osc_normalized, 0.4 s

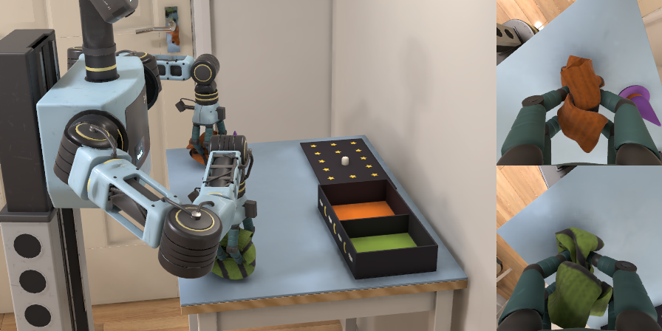R 310 -100 44, 1 0 -100, 33 94 1, 7, tips 19 -12 129, 19 11 128, -19 12 129, -19 -12 129. L 196 454 43, 0 0 -100, 36 93 0, 8, tips 19 13 129, 19 -11 129, -19 -11 129, -19 13 129. Base. Camera 474 -1552 861, -8 92 -39, 100 8 -3

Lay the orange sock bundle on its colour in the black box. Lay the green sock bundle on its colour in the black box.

[0.220, 0.060, 0.355, 0.000, 0.000, 0.000, 1.00, 0.000, 0.012, -0.002, 0.000, -0.008, -0.001, 0.000, 0.000, 0.000, 0.000, 0.006, -0.005, 0.177, -0.137, 0.355, 0.000, 0.000, 0.000, 1.00, 0.000, -0.011, -0.003, 0.000, 0.012, 0.002, 0.000, 0.000, 0.000, 0.000, -0.006, -0.002, 0.000, 0.000, 0.000]
